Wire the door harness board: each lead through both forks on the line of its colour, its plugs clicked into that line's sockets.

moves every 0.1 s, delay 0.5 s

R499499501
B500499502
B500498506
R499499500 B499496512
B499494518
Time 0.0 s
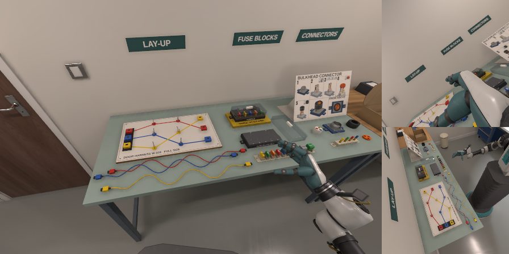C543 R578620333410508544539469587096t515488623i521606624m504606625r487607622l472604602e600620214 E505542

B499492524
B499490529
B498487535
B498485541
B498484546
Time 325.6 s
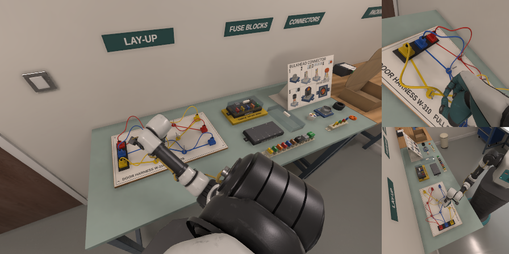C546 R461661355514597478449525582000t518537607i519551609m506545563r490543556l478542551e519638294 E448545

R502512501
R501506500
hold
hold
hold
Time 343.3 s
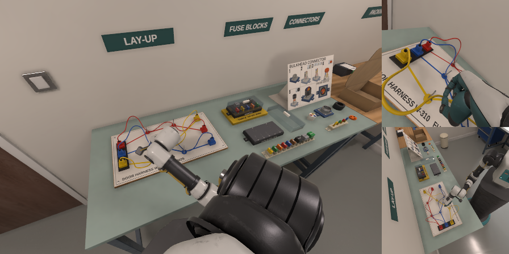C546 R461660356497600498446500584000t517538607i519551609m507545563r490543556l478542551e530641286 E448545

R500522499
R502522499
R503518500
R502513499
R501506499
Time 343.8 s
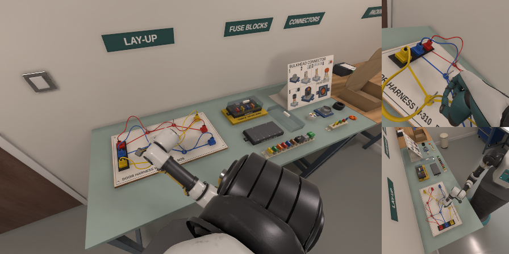C546 R459664357497600498446500584000t517538607i519551609m507545563r490543556l478542551e529641285 E448545

hold
hold
hold
Rt500505497i501495496m500500501r500500501l500500501
Rt499495501i499507499m500501503r500499504l500500503
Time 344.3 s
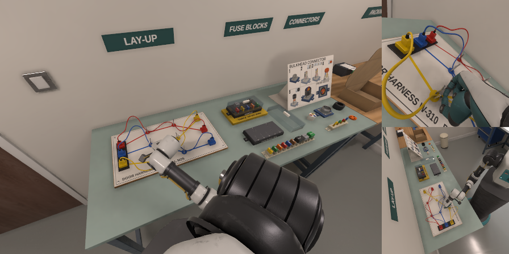C546 R460674357497600498446500584000t518538607i519551609m507545563r490543556l478542551e530641282 E448545

Rt499485499i498521499m500499508r500498508l501498506
Rt498479502i497525500m500498509r500499505l501498507
Rt499483500m500499507
Rt499491500m500500504r500500502l500499503
Rt500497499
Rr500500502
Rr500500502
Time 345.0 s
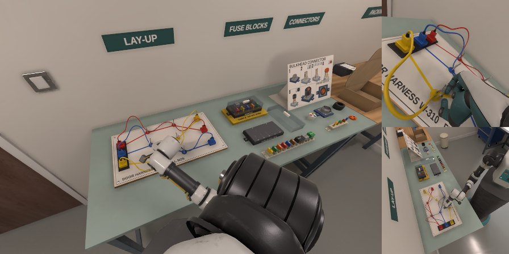C546 R460674357497600498446500584011t517529607i518565608m507544568r490541562l478540555e531641282 E448545

hold
Rr500499501
hold
hold
R500490500
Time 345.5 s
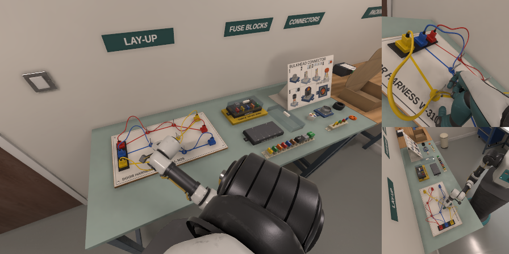C546 R460674357497600498446500584029t516516607i516578608m507544574r490541565l478539560e531641282 E448545

R500481500
R500468500
R501461500500501500500
R502456501
R505456503500503500500
R510459510500509500500
R517464518500516499500
R523469525500522498500
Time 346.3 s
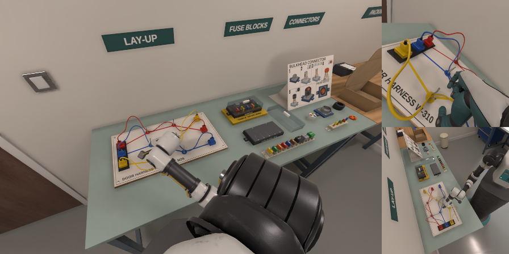C546 R461666357497600498446500584029t516516607i516578608m507544574r490540566l478539560e531641284 E448545

R526473528500525498500
R527474530500526498500
R526475529501525498500
R521479523501521498500
R516484517501515499500
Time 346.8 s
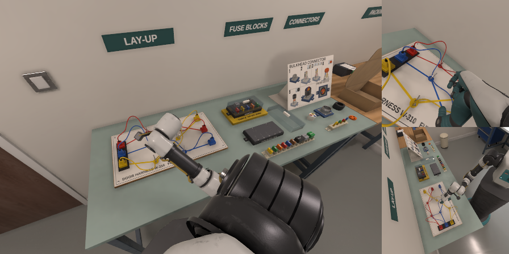C546 R466646362497600499460500592029t516516607i516578608m507544574r490540566l478539560e532638295 E448545

R508490509500508499500
hold
hold
hold
hold
